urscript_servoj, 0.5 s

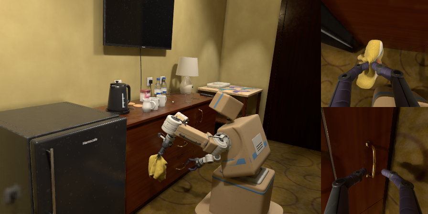R joints 45 39 -68 80 24 -30 -121, 582 -318 213, 83 0 -56, -56 0 -83, 33, tips 0 -25 146, 0 24 146. L joints 146 41 -103 127 -84 -2 -85, 499 283 539, 42 8 -90, 18 -98 0, 0, tips 0 0 144, 0 -17 145. Torso joints 10. Base. Camera -388 1593 1232, 55 -80 -22, -81 -58 5
servoj([0.7870, 0.6811, -1.1782, 1.3897, 0.4209, -0.5162, -2.1093]) # right
rq_move(189) # right
set_thumb([0.000, -0.025, 0.146]) # right
set_index([0.000, 0.024, 0.146]) # right
servoj([2.5552, 0.7184, -1.8042, 2.2173, -1.4691, -0.0420, -1.4838]) # left
rq_move(255) # left
set_thumb([0.000, 0.000, 0.144]) # left
set_index([0.000, -0.017, 0.145]) # left
set_torso([0.010])
set_base([0.000, 0.000, 0.0000])

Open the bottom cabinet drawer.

servoj([0.8224, 0.6245, -1.1716, 1.2699, 0.3816, -0.4625, -2.0868]) # right
rq_move(190) # right
set_thumb([0.000, -0.023, 0.128]) # left
set_index([0.000, 0.021, 0.123]) # left
set_base([0.000, 0.000, -0.0002])
